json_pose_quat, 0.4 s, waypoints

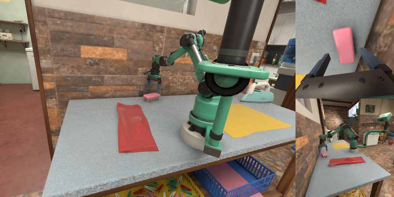R 312 -279 72, 0 0 -100, 91 -42 0, 74. Camera 18 530 317, 35 -87 -34, -91 -40 9
{"arm": {"position": [0.312, -0.279, 0.072], "rotation": [0.002, 0.841, 0.541, 0.000], "gripper": 0.074}}

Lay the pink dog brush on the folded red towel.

{"arm": {"position": [0.313, -0.277, 0.027], "rotation": [0.001, 0.845, 0.535, 0.000]}}
